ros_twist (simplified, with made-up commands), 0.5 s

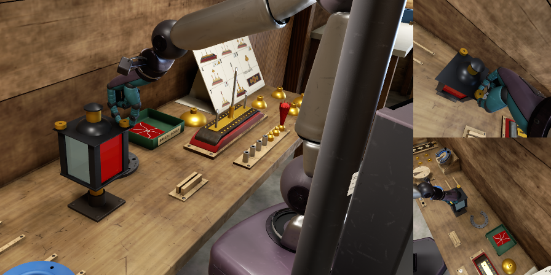R 485 141 231, 0 0 -100, 96 27 0, 8, tips 8 29 124, 18 61 125, 7 45 70, -10 42 61, -21 40 56. Camera -295 596 665, 65 -60 -46, -64 -76 8

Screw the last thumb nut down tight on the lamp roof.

twist: {linear: {x: 0.000, y: -0.001, z: 0.000}, angular: {x: 0.00, y: 0.00, z: 0.00}}
gripper: {position: 0.017}
thumb: {thumb_x: -0.005, thumb_y: -0.030, thumb_z: 0.004}
index: {index_x: -0.003, index_y: 0.029, index_z: 0.006}
middle: {middle_x: 0.000, middle_y: 0.000, middle_z: 0.000}
ring: {ring_x: 0.000, ring_y: 0.000, ring_z: 0.000}
little: {little_x: 0.000, little_y: 0.000, little_z: 0.000}
